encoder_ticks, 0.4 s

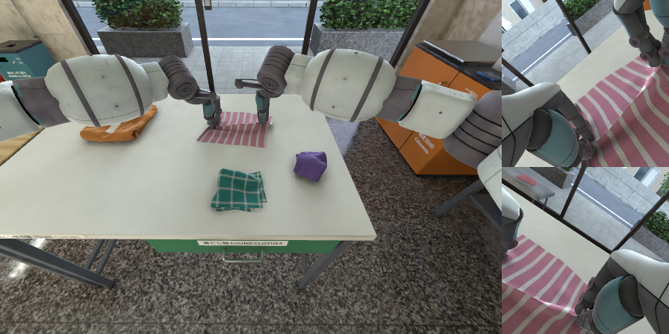R joints 115 32 -84 93 49 -74 66, 877 -43 849, 1 1 -100, 100 -1 1, 0, tips 20 48 154, 30 61 154, 7 62 155. L joints 119 43 -92 93 61 -55 44, 878 149 821, 0 0 -100, -96 26 0, 0, tips 23 -52 152, 30 -70 153, 6 -63 149. Torso joints 323. Base. Head 0 48. Camera 246 0 1271, 67 0 -74, 0 -100 0
3356,2408,1092,3104,2603,1206,2797,0,20,48,154,30,61,154,7,62,155,3399,2541,997,3108,2738,1422,2548,0,23,-52,152,30,-70,153,6,-63,149,323,0,0,2048,2050,2595

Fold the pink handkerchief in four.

3358,2409,1094,3104,2608,1209,2787,0,26,84,137,28,40,144,7,50,148,3418,2541,987,3110,2747,1416,2557,0,24,-53,151,30,-59,150,7,-61,148,322,0,0,2048,2050,2594
